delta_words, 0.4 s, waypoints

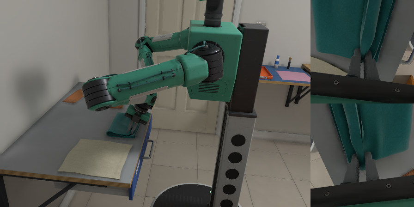R -68 691 1382, -37 93 4, -92 -38 12, 12. L -91 690 1206, -36 93 5, 92 36 -13, 7. Base. Camera 1523, 2 41 91, 100 -4 0

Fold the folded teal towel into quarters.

R right 8 up 11 near 1 tipaway 0 open 21 L right 8 up 11 near 1 open 33 B500500500
